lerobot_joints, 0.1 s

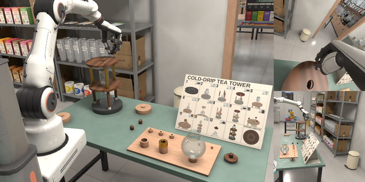R joints -3 29 71 -48 65 37, 793 -38 362, 0 0 -100, 76 -65 0, 10, tips 22 50 177, 34 83 178, 8 79 177, -14 61 79, -31 59 72. Torso joints 474. Camera -640 -561 731, 89 24 -39, 23 -97 -5
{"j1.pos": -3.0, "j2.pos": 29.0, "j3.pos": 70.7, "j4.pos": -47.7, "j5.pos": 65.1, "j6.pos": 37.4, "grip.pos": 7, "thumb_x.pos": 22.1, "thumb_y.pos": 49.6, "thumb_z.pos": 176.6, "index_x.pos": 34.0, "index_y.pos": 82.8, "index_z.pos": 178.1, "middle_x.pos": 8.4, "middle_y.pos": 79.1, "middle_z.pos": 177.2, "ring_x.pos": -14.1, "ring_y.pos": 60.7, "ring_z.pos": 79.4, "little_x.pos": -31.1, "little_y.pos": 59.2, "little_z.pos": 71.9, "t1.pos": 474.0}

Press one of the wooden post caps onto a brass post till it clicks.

{"j1.pos": -3.3, "j2.pos": 28.4, "j3.pos": 72.0, "j4.pos": -48.6, "j5.pos": 64.1, "j6.pos": 38.9, "grip.pos": 0, "thumb_x.pos": 23.7, "thumb_y.pos": 66.9, "thumb_z.pos": 171.2, "index_x.pos": 31.7, "index_y.pos": 72.0, "index_z.pos": 174.3, "middle_x.pos": 8.5, "middle_y.pos": 72.5, "middle_z.pos": 174.5, "ring_x.pos": -14.6, "ring_y.pos": 60.7, "ring_z.pos": 79.4, "little_x.pos": -30.3, "little_y.pos": 58.9, "little_z.pos": 72.3, "t1.pos": 474.0}
